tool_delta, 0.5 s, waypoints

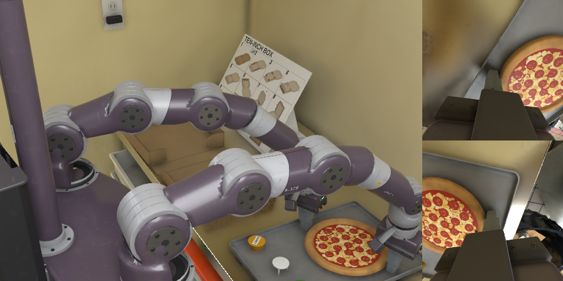R 423 879 953, 5 99 14, 74 5 -67, 0. L 244 880 1110, 12 99 7, 75 -5 -66, 0. Base. Camera 1788, 0 49 87, 100 0 0

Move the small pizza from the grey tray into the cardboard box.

R501481497 L500520498500500500500 B500500500
